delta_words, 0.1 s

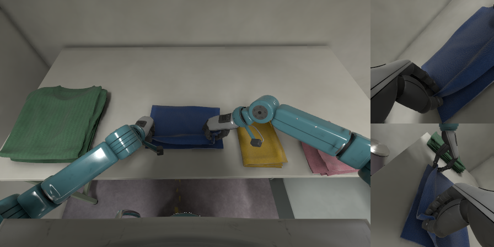R 107 573 309, -5 100 1, -97 -5 24, 9, tips 15 35 124, 21 59 125, 4 59 125. L -132 574 313, 0 100 8, -5 8 -100, 11, tips 15 -34 125, 21 -60 125, 4 -60 126. Base. Head 0 57. Camera 1406, 0 84 54, 100 0 0

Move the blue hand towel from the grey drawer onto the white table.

R right 1 near 1 tipright 1 open 11t500493501i499506500m501506501 L up 1 near 2 tipnear 1 open 8t500505500i500496500m500496500 B500500500
